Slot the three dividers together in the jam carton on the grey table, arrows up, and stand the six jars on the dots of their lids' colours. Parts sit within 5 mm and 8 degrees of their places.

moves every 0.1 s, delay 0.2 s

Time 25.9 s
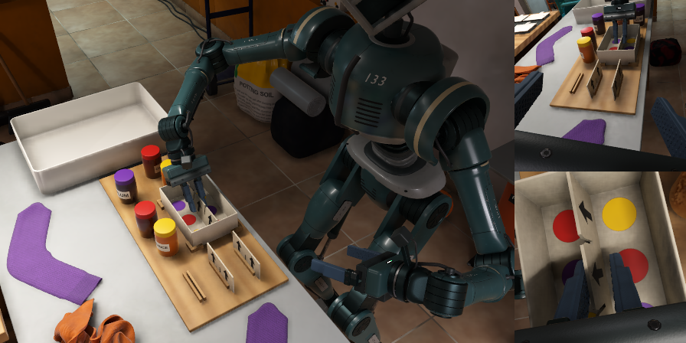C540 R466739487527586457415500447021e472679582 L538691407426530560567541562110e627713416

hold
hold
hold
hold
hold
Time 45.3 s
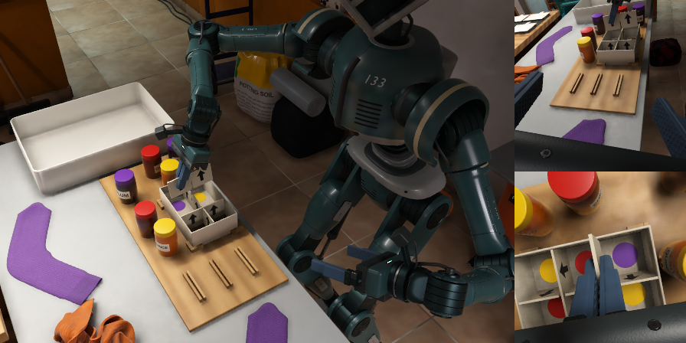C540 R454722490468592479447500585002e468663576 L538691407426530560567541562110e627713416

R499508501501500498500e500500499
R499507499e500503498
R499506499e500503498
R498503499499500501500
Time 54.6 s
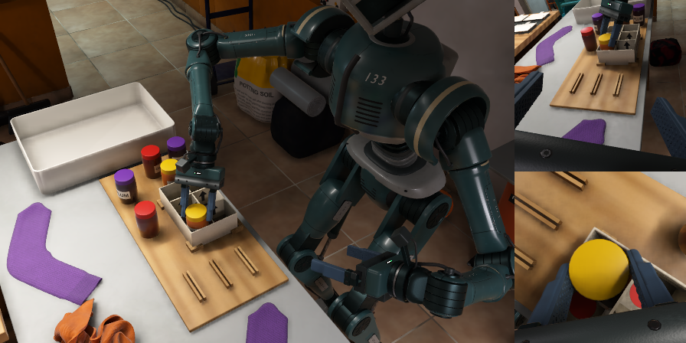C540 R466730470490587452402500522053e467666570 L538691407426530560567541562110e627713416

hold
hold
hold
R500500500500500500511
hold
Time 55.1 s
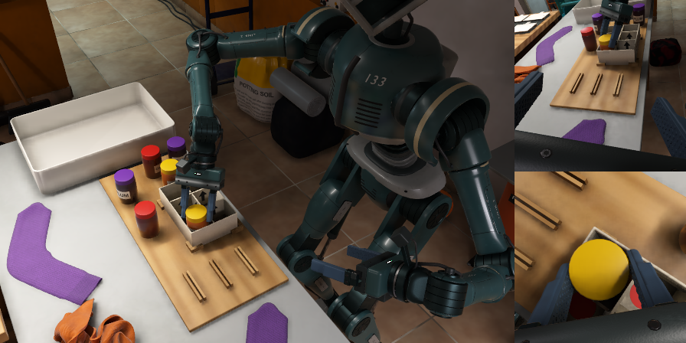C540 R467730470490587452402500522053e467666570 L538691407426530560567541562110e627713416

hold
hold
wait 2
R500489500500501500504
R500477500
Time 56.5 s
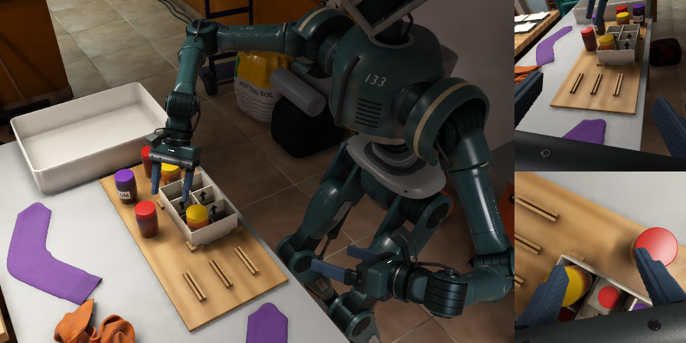C540 R446714472484587453406500533068e467660572 L538691407426530560567541562110e627713416

R473516503500504501500
R488518501500503501500
R497512500
hold
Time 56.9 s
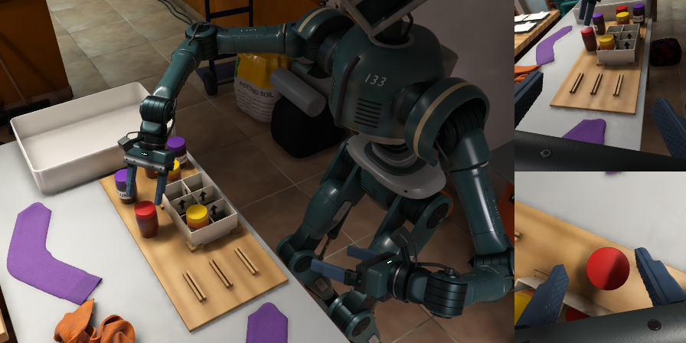C540 R434720473481587455408500538068e467662570 L538691407426530560567541562110e627713416

R500500500500501500500
hold
hold
R500508501
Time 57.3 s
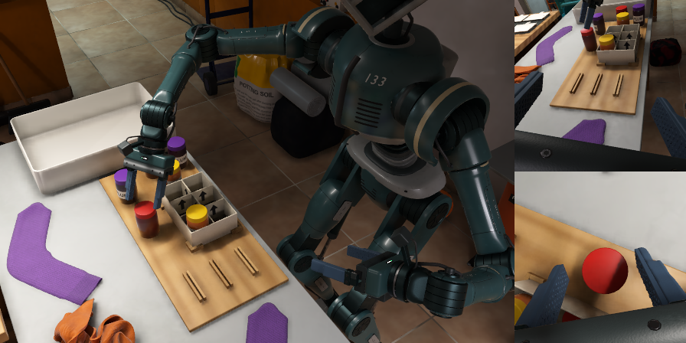C540 R434721473480587455408500540068e467662570 L538691407426530560567541562110e627713416

R500516502
R500520502
R500518500
R501516500
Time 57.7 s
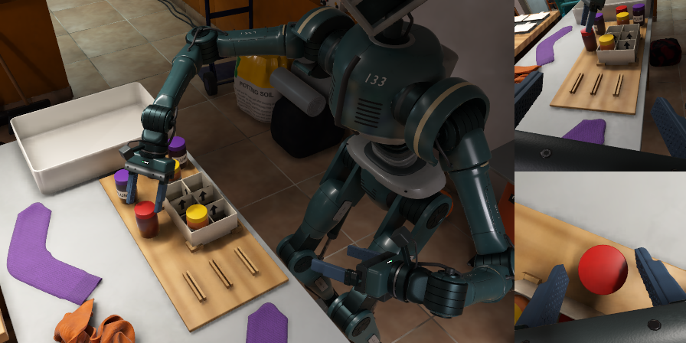C540 R434726474480587455408500540068e467665569 L538691407426530560567541562110e627713416

R500512500
R500507501
hold
R500500500
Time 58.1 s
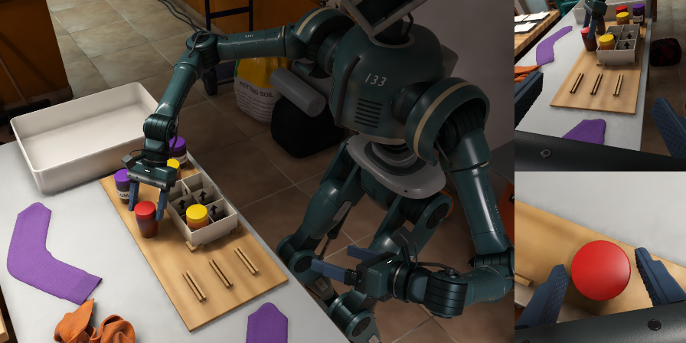C540 R434732474480587455408500540068e467667569 L538691407426530560567541562110e627713416

R500500500500500500474
hold
hold
hold
hold
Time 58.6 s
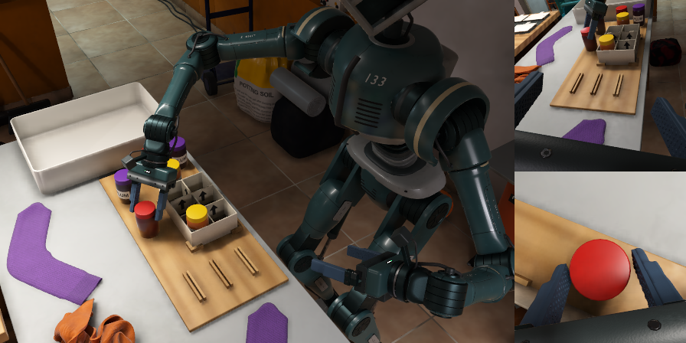C540 R434732474480587455408500540054e467667569 L538691407426530560567541562110e627713416

hold
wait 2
R500488499500499500500
R501474500500498500500
R505460501499496500500
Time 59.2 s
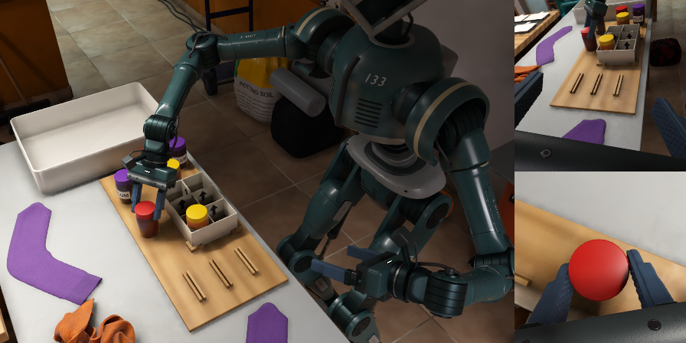C540 R434732474481587455408500539053e467667569 L538691407426530560567541562110e627713416

R511456504500494500500
R520457508500493500500
R530464512500493500500e502482519
R538476515500494500500e504486522
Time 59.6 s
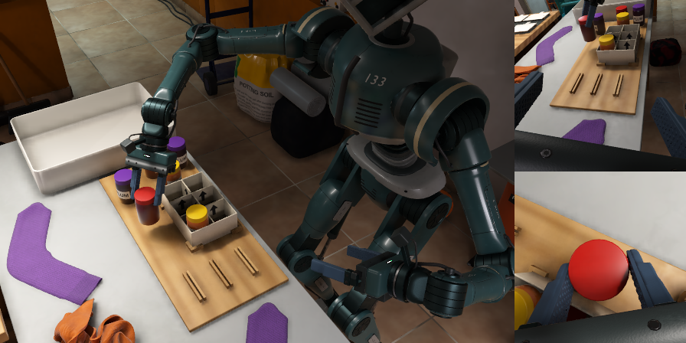C540 R437715475484587453406500533053e467660574 L538691407426530560567541562110e627713416

R541486515500494500500
R535495513500495500500
R526499510500496499500
R514501505
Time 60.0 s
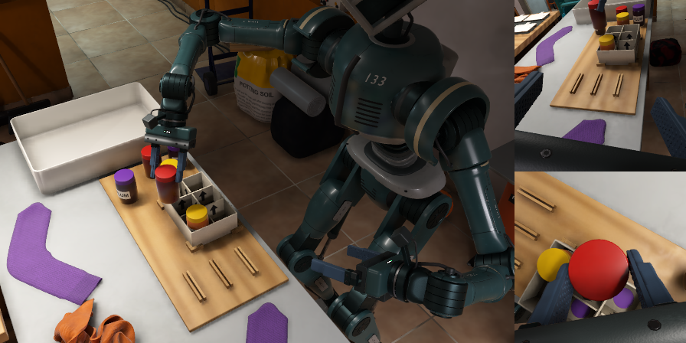C540 R453706481488587452403500524053e469656583 L538691407426530560567541562110e627713416

R505500502
hold
hold
R500511500
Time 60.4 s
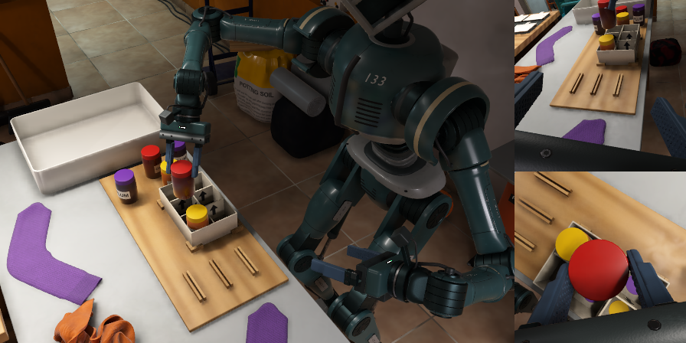C540 R458706483490587452402501522053e469656585 L538691407426530560567541562110e627713416

R500522500501500500500
R500527500
R499524500
R499524501
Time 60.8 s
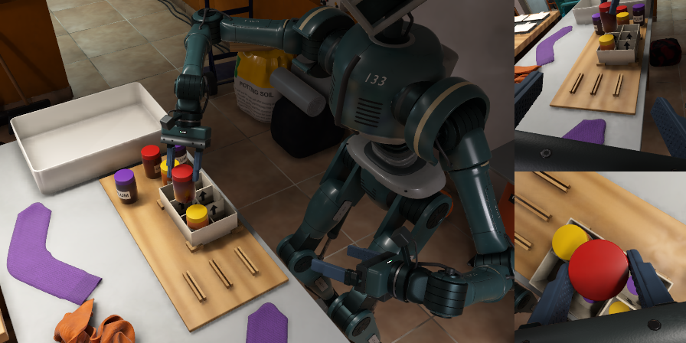C540 R458712483490588453402501522053e469659584 L538691407426530560567541562110e627713416

R500526501
R500526500e500508498
R500524500e500508497
R500518500e500506498
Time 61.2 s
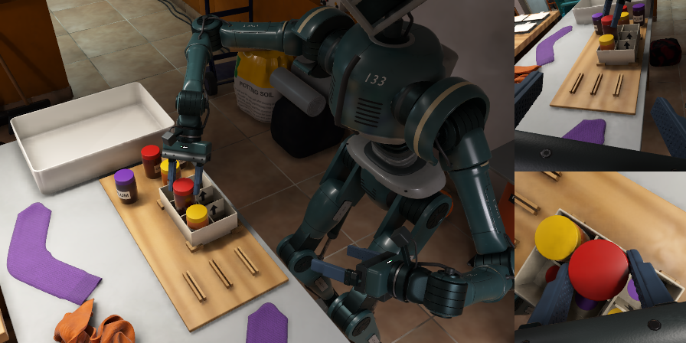C540 R458724483490588453402501522053e469664583 L538691407426530560567541562110e627713416

R500512500
R500504500
hold
hold
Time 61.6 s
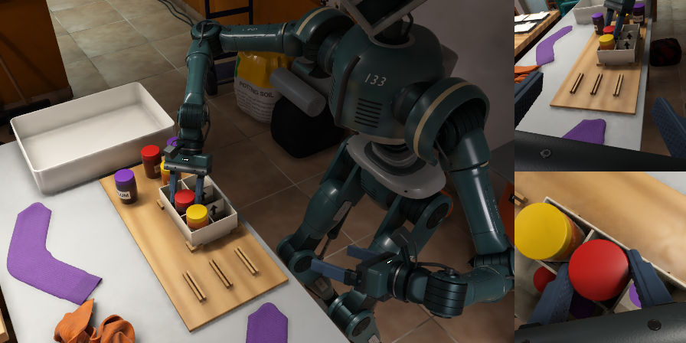C540 R458730483490587453402501522053e469666582 L538691407426530560567541562110e627713416

R501501500500500500511
hold
hold
hold
hold
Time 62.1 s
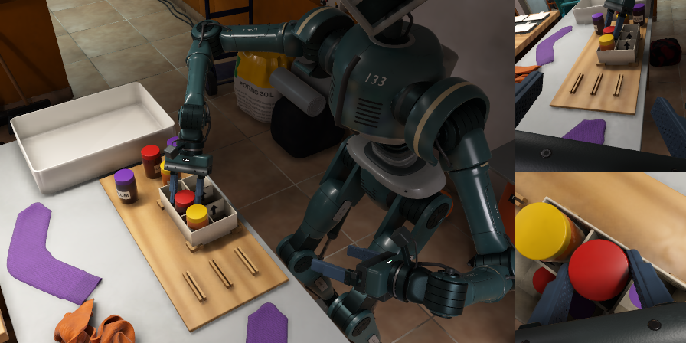C540 R458730483489587452402500522053e469666583 L538691407426530560567541562110e627713416

hold
hold
hold
hold
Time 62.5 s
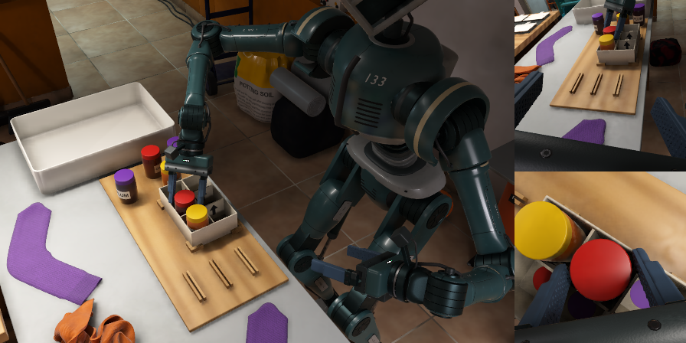C540 R458731483490587452402500522064e469666582 L538691407426530560567541562110e627713416

hold
R499486500500502500504
R498472502500504500500
R493462510500508500500
R487462521501512500500
R479474533501514500500
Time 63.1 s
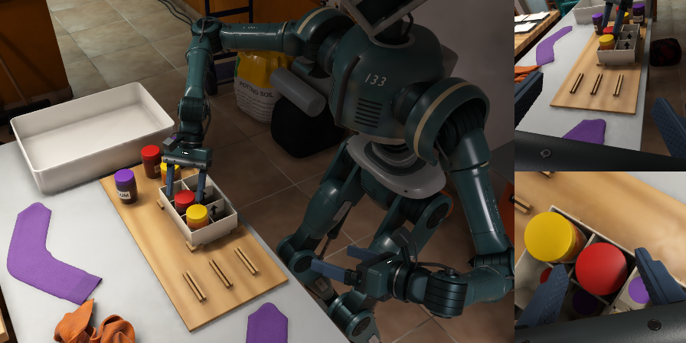C540 R457721485487587453404500528068e470662585 L538691407426530560567541562110e627713416

R474490542501514500500
R471499546500514499500e515496533
R471500547500513499500e516495531
R471500547501513500500
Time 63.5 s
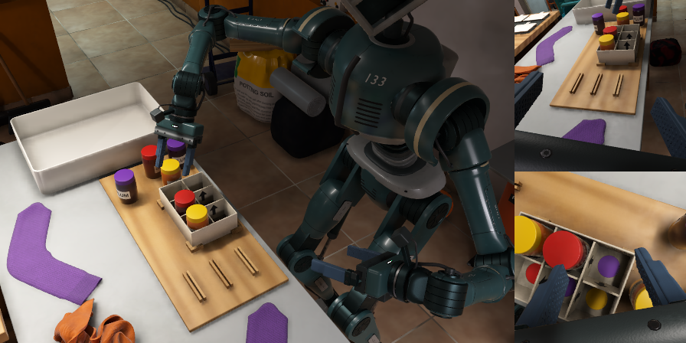C540 R447714501478588458412500547068e475659598 L538691407426530560567541562110e627713416

R470501547501514500500
R470504547501514500500
R473507543501513500500
R480514531501511500500
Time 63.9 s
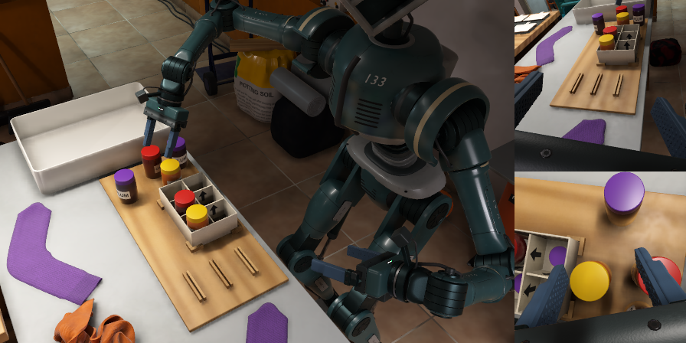C540 R434715521470588464423500564068e482658609 L538691407426530560567541562110e627713416

R488520518500508500500
R495515508500505500500
hold
hold
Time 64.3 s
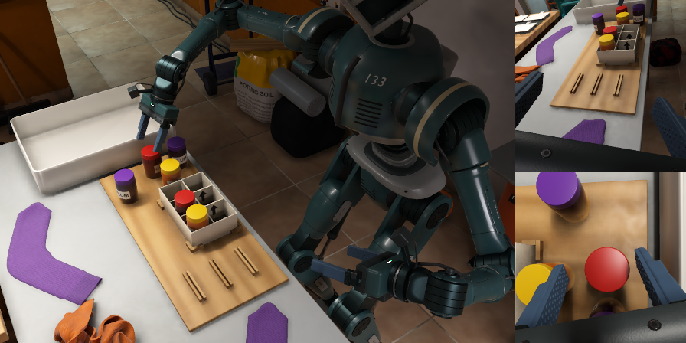C540 R428721530466589468432500573068e485660612 L538691407426530560567541562110e627713416

hold
R501511500
R501522501
R500525501
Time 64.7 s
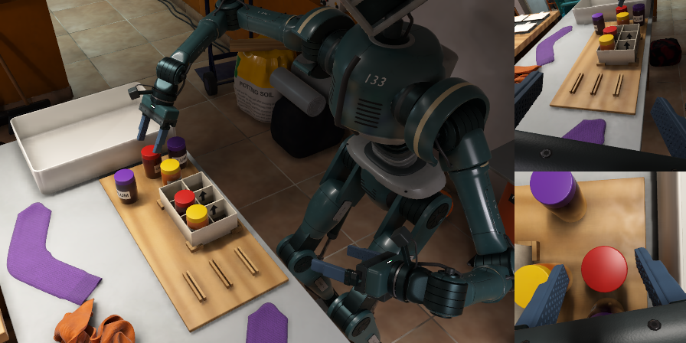C540 R428723530466589468432500573068e484660612 L538691407426530560567541562110e627713416

R500520501
R500511501
R500504500
hold
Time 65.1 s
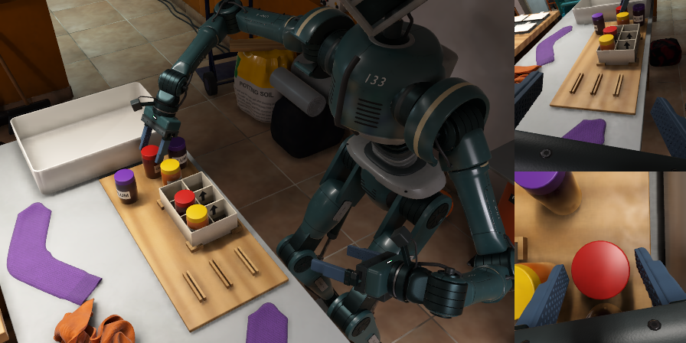C540 R428731531466589468432500573068e484662611 L538691407426530560567541562110e627713416

R500500500500500500474
hold
hold
hold
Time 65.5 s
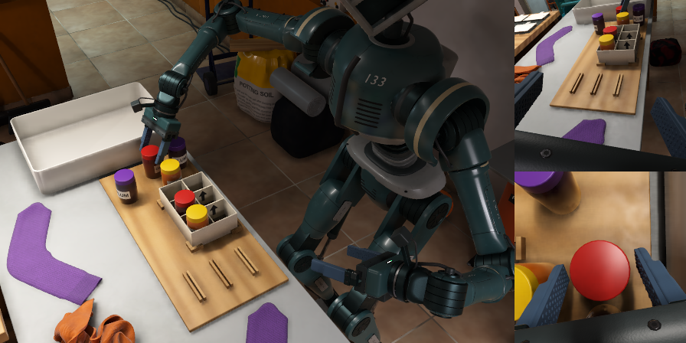C540 R428731531466589468432500573059e484662611 L538691407426530560567541562110e627713416

hold
hold
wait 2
R501486500500498500500
R501471499501496500500
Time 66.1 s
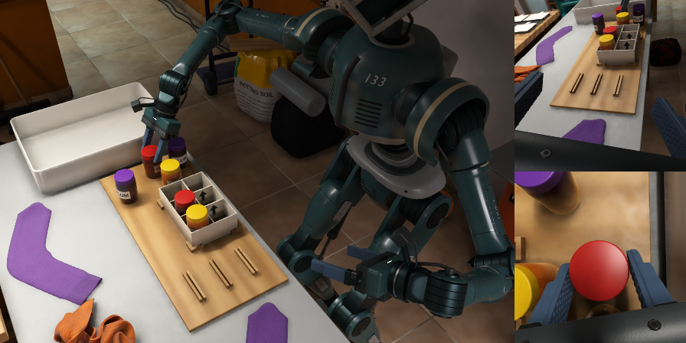C540 R428731531466589468432500573053e484662611 L538691407426530560567541562110e627713416

R501456498500494500500e503488505
R504449496500491500500e502486504
R513451488500490500500
R523461478500490500500
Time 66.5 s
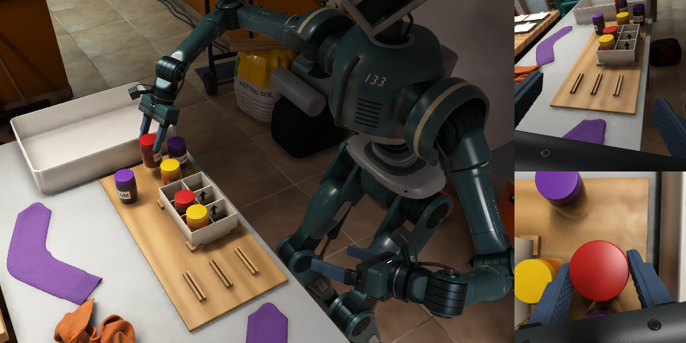C540 R429715530469589466425500567053e485658613 L538691407426530560567541562110e627713416

R530476468500490500500
R535489463500490500500
R537496461500490500500
R538499461500490500500
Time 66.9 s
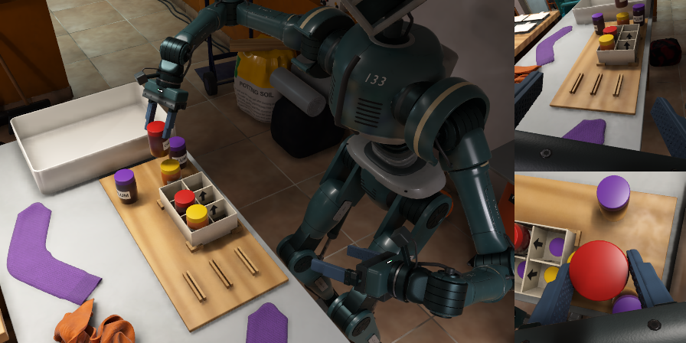C540 R441704518475589462416500555053e482656609 L538691407426530560567541562110e627713416

R538500461500490500500e485496476
R539500460500490500500e484494473
R538499460500490500500
R538499461500490500500
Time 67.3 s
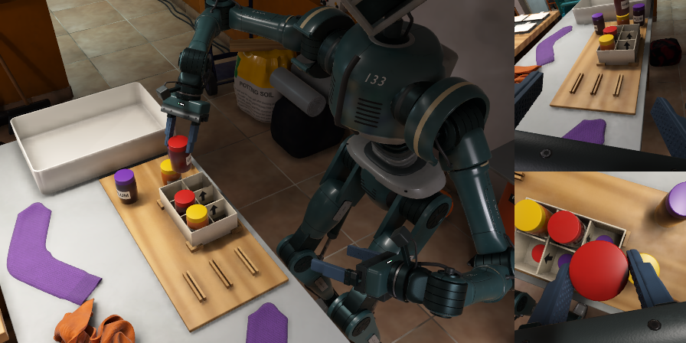C540 R458704501481589459409500542053e475654598 L538691407426530560567541562110e627713416

R538500462500490500500
R537502463500490499500
R531505469500491499500
R522508478499494500500
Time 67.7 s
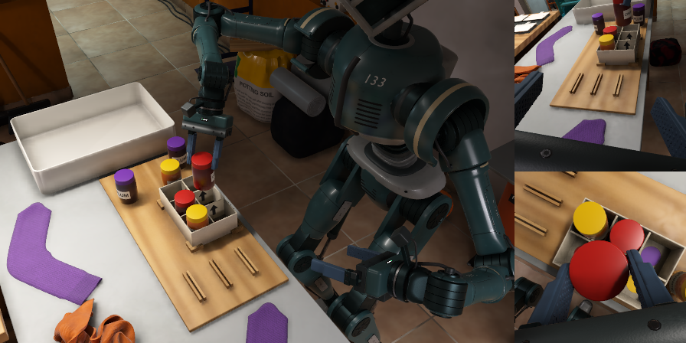C540 R474704484488590457404500528053e469654582 L538691407426530560567541562110e627713416

R511506489499497500500
hold
hold
hold
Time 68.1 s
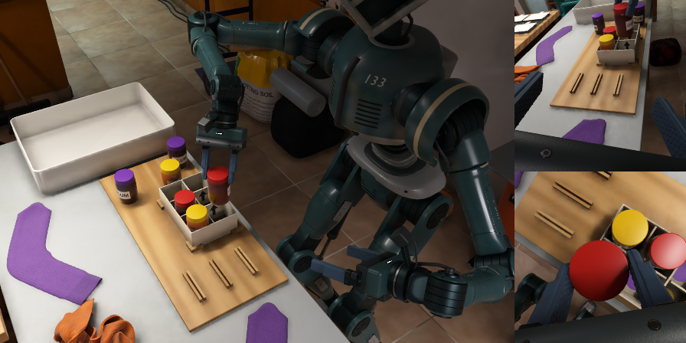C540 R480706478490589456402500522053e467656576 L538691407426530560567541562110e627713416

hold
R499510500
R498521500
R499525500e500509500
R500523500e500508500
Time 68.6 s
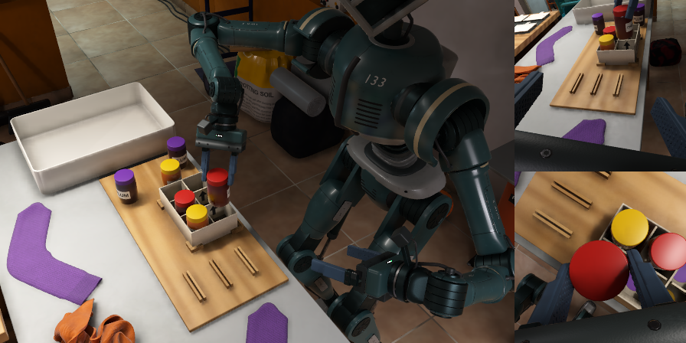C540 R480711478490589456402500522053e467658576 L538691407426530560567541562110e627713416

R500524500e500509500
R500526500
R500526500
R500524500
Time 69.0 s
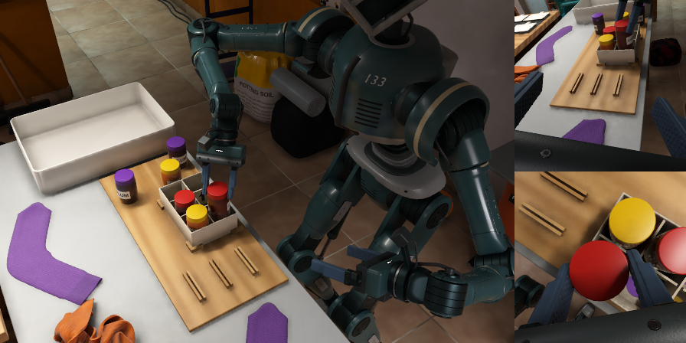C540 R480722478490589456402500522053e467662575 L538691407426530560567541562110e627713416

R500518501
R500511501
R500504500
hold
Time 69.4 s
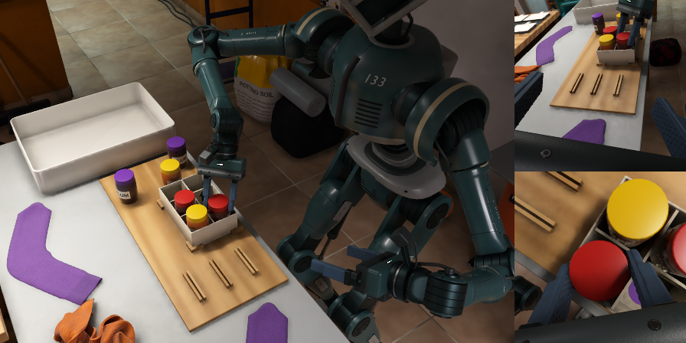C540 R479730478490589456402500522053e468666575 L538691407426530560567541562110e627713416

hold
R500502500500500500511
hold
hold
hold
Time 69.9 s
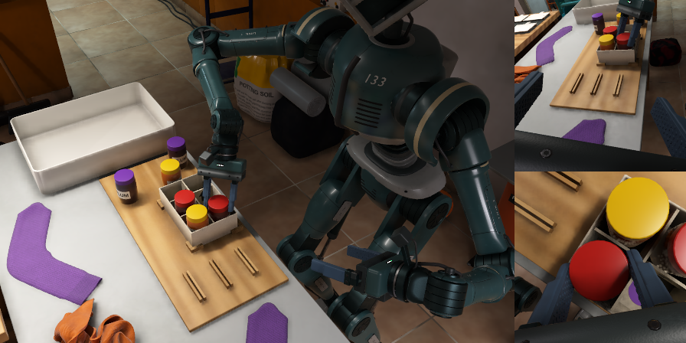C540 R480730478490589455402500522058e468667575 L538691407426530560567541562110e627713416

hold
hold
R500485500500501500504
R498469501500503500500
R489461504499505500500
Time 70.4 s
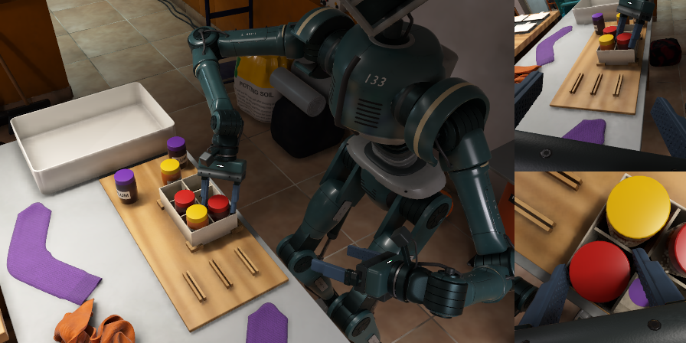C540 R480730478490589456402500522064e468666575 L538691407426530560567541562110e627713416

R478464509499507500500
R463477515499509501500e504486520
R452491519500509501500e505492522 Le498501502
R447499521500508500500e506498522
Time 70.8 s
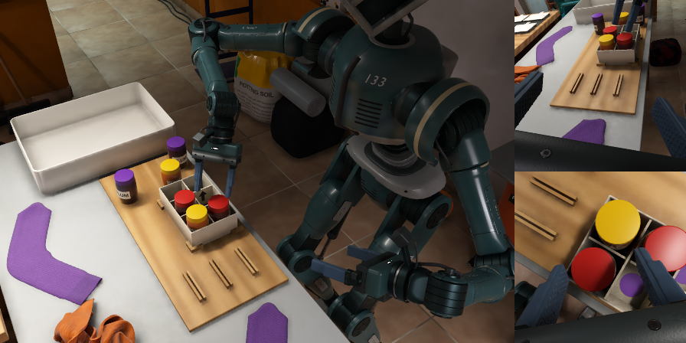C540 R473715481486589456405500530068e468659581 L538691407426530560567541562110e627712416

R446501521499508500500e506501520
R446500521499509501500e505499516
R447500522499509501500e504498512
R447498521499509501500e503499508
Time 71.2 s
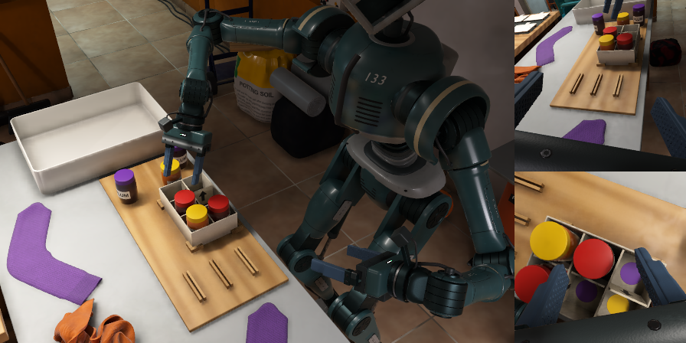C540 R450714490480588457409500542068e471659588 L538691407426530560567541562110e627713417

R447499521499509501500
R448503521500508500500
R450506520500508500500
R467514514499507501500
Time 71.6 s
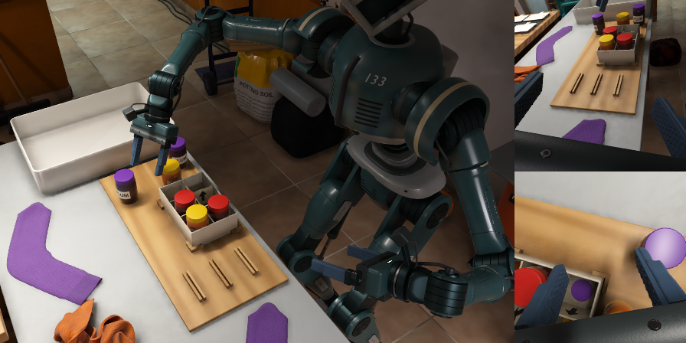C540 R427714499474587459416500554068e471659590 L538691407426530560567541562110e627713416

R483520507499505501500
R494515502500503501500
R499506500
hold
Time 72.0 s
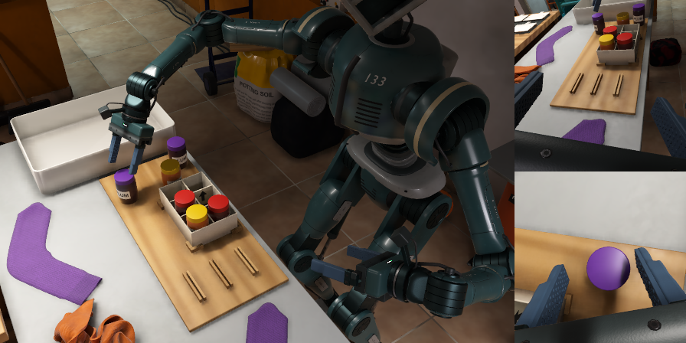C540 R415720504470587461421500561068e471662589 L538691407426530560567541562110e627713416

hold
R500508501
R501515502
R501519501
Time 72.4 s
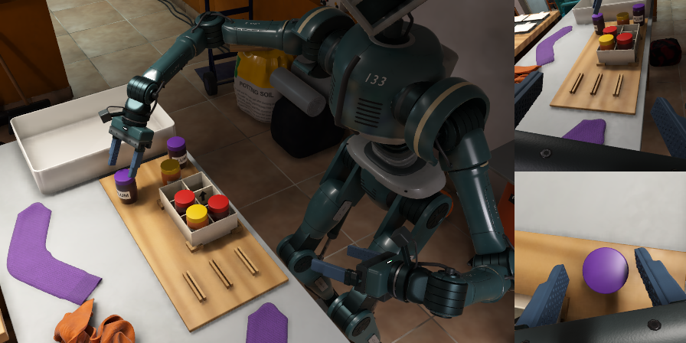C540 R415721504469587461421500561068e471662589 L538691407426530560567541562110e627713417

R500518501
R500516500
R500512500
R500506500
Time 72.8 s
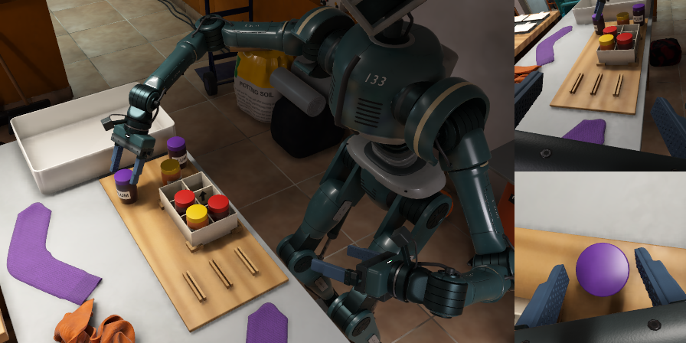C540 R415729505469587461421500561068e471665588 L538691407426530560567541562110e627713416

hold
hold
R500500500500500500474
hold
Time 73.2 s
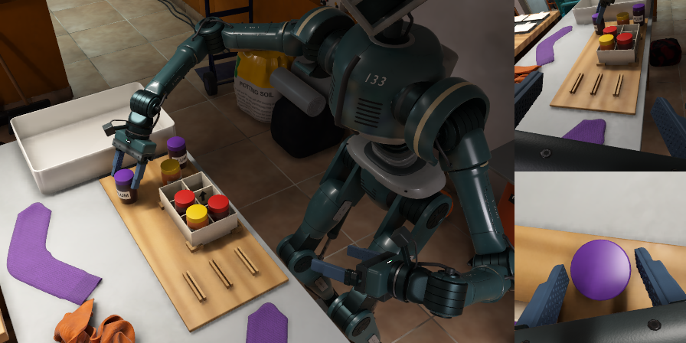C540 R415731505469587461421500561068e471666588 L538691407426530560567541562110e627713416

hold
hold
hold
hold
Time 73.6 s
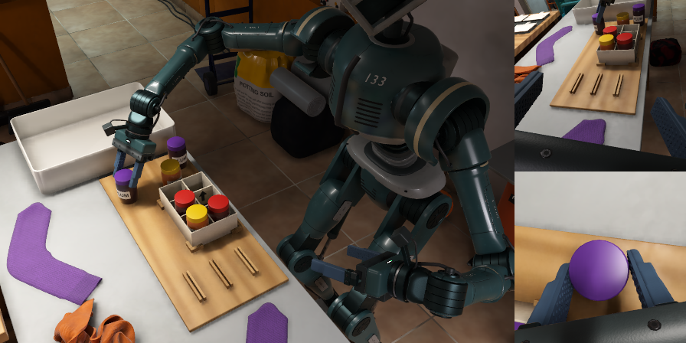C540 R415731505469587461421499562053e471666588 L538691407426530560567541562110e627713417

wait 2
R501489500500498499500
R502476499500496499500
R504462498500493500500
R511457497500490500500e501482507
R521457495500488500500
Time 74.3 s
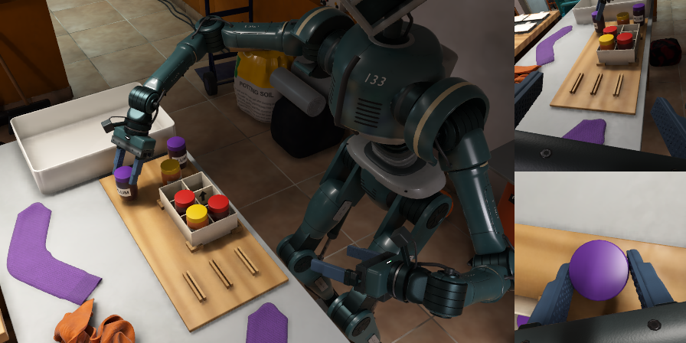C540 R416725504472587460419500558053e471663589 L538691407426530560567541562110e627713416

R530464493500487500500
R538475491500487500500
R543484489500487500500
R545493489500488499500
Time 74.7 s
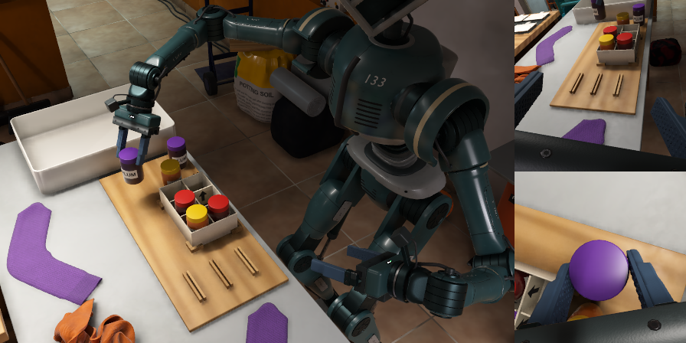C540 R426709502479587456410500543053e473657593 L538691407426530560567541562110e627713416

R545498489500489499500
R537501492500491500500
R527501494500493500500
R513500497500496499500
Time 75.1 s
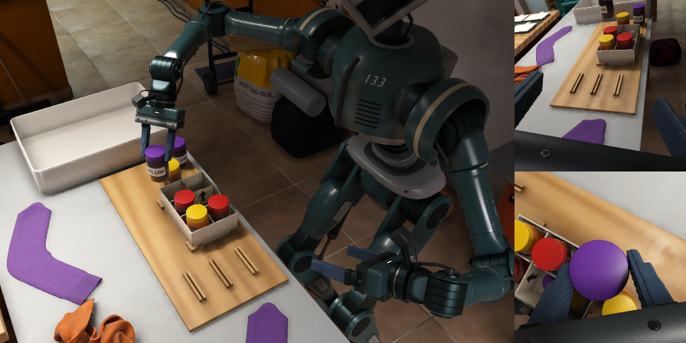C540 R445706497487587453404500526053e474657595 L538691407426530560567541562110e627713416

hold
R500499500
hold
R500501500
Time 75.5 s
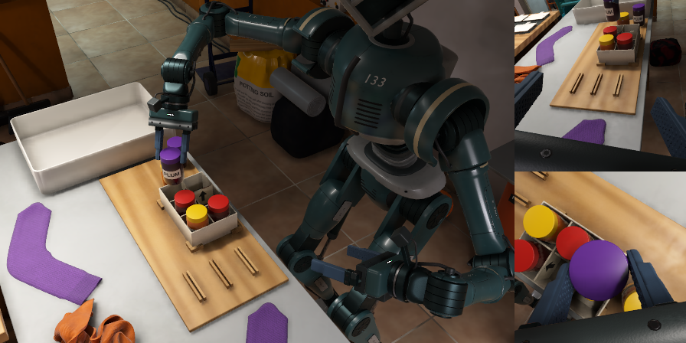C540 R450706496490588453402501522053e474657595 L538691407426530560567541562110e627713416

R500510499
R500520499499500501500
R500524500
R499524501
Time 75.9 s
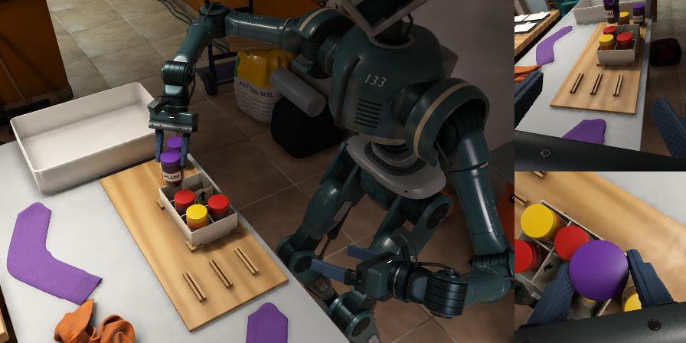C540 R450711496490587452402500522053e474659595 L538691407426530560567541562110e627713416

R499525500e499504497
R500525499e499504497
R500525500
R500524501
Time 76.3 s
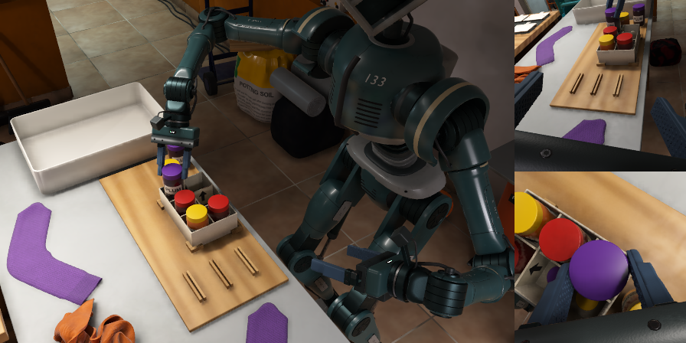C540 R449722496490587452402500522053e473662594 L538691407426530560567541562110e627713416

R500518501
R500511500
hold
R501501500
